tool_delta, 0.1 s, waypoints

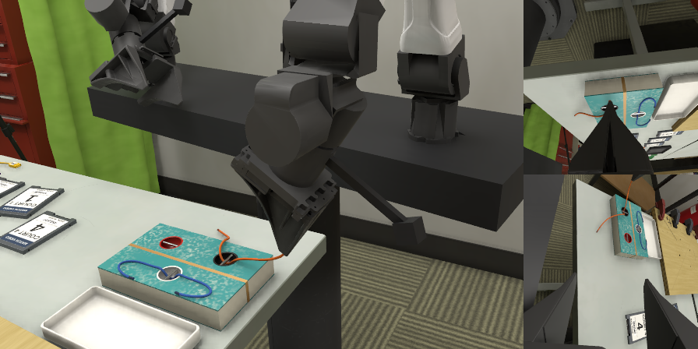R -183 240 860, 26 59 -77, -56 -56 -62, 75. L 5 333 513, -46 85 26, -52 -2 -85, 0. Camera 412, -3 42 90, 100 7 0

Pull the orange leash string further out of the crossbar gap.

R500500500 L520489512503500498500
